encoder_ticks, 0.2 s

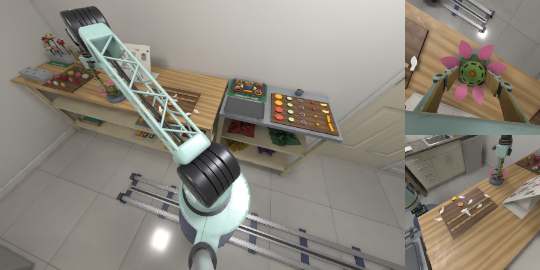R joints 29 67 44 0 69 -141, 969 -517 104, 0 0 -100, 93 38 0, 86. Torso joints 165. Base. Camera 3 141 745, 18 -55 -81, -95 -31 0
2376,2810,2546,2048,2837,445,86,165,0,0,2048

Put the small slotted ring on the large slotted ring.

2376,2810,2545,2047,2837,445,92,166,0,0,2048
